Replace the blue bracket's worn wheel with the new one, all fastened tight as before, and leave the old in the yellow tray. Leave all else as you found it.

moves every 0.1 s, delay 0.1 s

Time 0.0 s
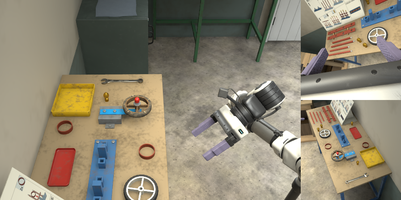C545 R538678380422555470486532594110e588717453

hold
B500499500
B501495500
B502489500
B503483500
B504478500
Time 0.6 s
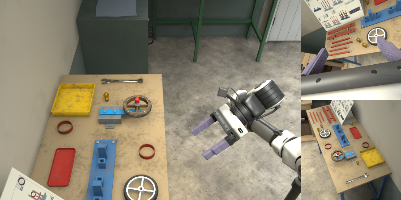C545 R538678381422555470486532594110e588717455

B506473500
B507468500
B507464500
B507461500
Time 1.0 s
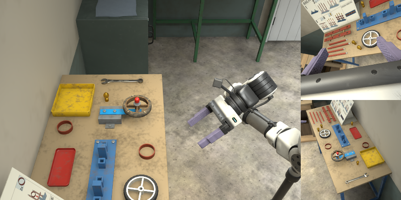C545 R536678392422555470486532594110e585717465

B508459501
B509457501
B509455500
B509454500
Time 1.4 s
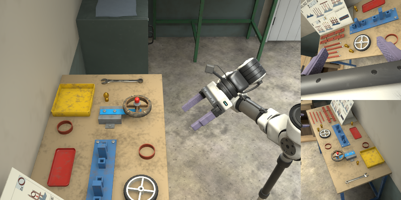C545 R532678408422555469486532594110e582717481

B508454500
B508455501
B508456500
B509458500
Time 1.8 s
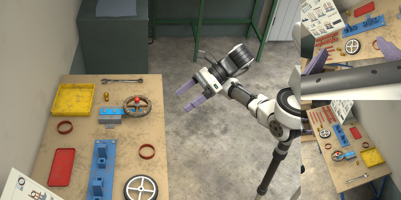C545 R528678427422555469486532594110e578717500

B508461500
B507465500
B506469500
B505474500
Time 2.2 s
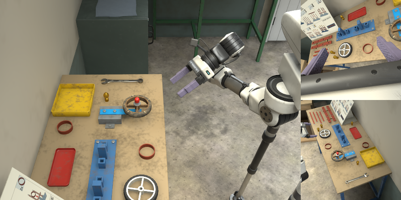C545 R524679443423555469485532594110e574717515

B504479501
B503484500
B502489500
hold
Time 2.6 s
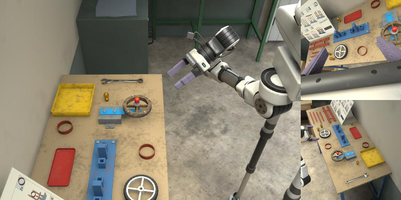C545 R523678451423555469485532594110e572717524

hold
hold
R493509505502503500460e514500508
R485519513504505500460e531496515
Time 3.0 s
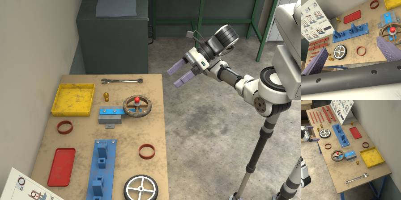C545 R522678452422555469485532594110e572717526

R477530520507508499460e533501515
R473537524509510499500e524510508
R470541526509511500500
R469541527510512500460
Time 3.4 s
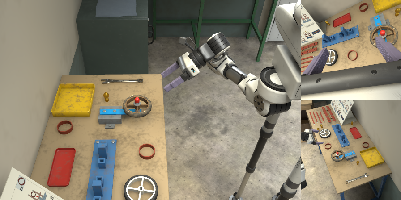C545 R514689459421558482495524597098e582719530

R470541526510512499462
R470541526510512499500
R471540526509511499500
R473536524509511500500
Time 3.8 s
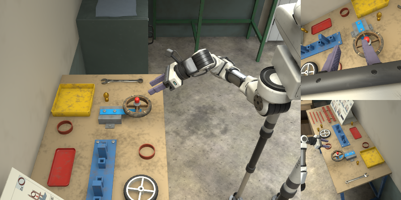C545 R502705469420560502511511599046e586725530

R479529519507509500500
R485520513505506500500
R492511507
hold
